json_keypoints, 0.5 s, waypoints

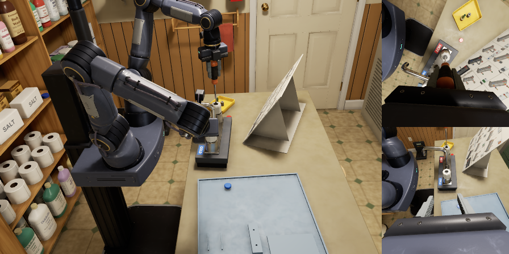R 390 -246 281, 0 71 -71, 100 0 0, 58. L 413 149 297, 0 0 -100, 92 39 0, 29. Base. Camera 489 -1052 867, -14 81 -57, 99 10 -10
{"right": {"points": [390.2, -330.8, 365.7, 350.8, -246.3, 280.6, 429.3, -246.0, 280.7]}, "left": {"points": [413.5, 149.4, 416.7, 435.9, 158.9, 296.6, 390.9, 139.7, 296.7]}, "base": [0.0, 0.0, 0.000]}

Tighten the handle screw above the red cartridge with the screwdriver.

{"right": {"points": [390.7, -331.4, 365.6, 350.8, -246.7, 280.9, 429.3, -246.1, 280.9]}, "left": {"points": [412.7, 148.4, 416.9, 412.4, 158.4, 296.9, 412.8, 138.3, 297.0]}, "base": [0.0, -0.1, 0.000]}
